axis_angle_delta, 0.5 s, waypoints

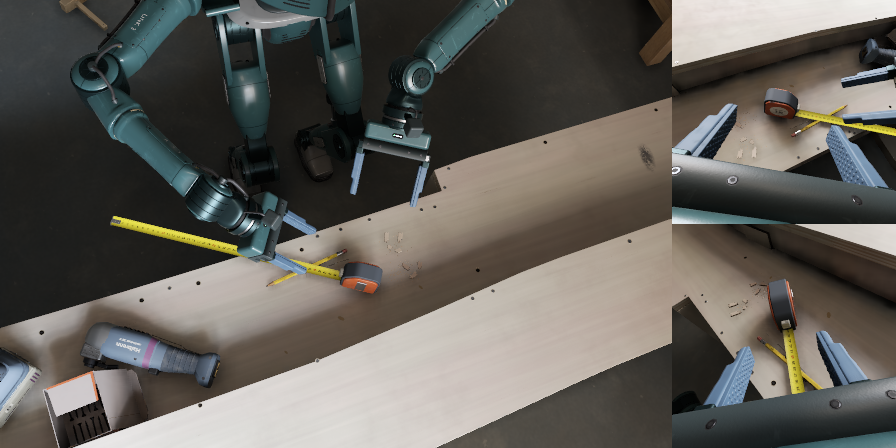R 612 -215 102, 43 68 -60, 84 -54 -1, 68. L 583 -59 181, 67 -39 -64, -53 -85 -5, 97. Camera 998 -440 1241, -33 24 -91, 35 93 12

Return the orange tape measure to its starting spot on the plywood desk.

right position: 3.9 6.0 -2.6; rotation: 0.74 -0.67 0.00 2.2
left position: 0.0 0.0 0.0
